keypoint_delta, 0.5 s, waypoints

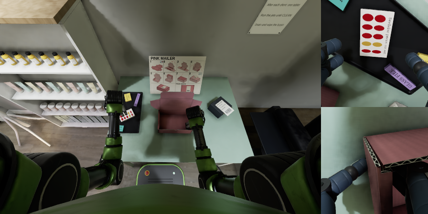R 209 855 316, -21 98 0, -98 -21 2, 3, tips 0 -16 144, 12 5 145, -12 5 145. L -264 748 418, 0 100 0, -48 0 88, 84, tips 0 51 146, 12 -50 146, -12 -49 146. Base. Head 0 60. Camera 875, 0 87 50, 100 0 0

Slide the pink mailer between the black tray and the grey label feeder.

R500501500495498500504500500t500527485i500477487m500476484 L500514500498499504502500496t500500500i500501500m500500500 B500500500
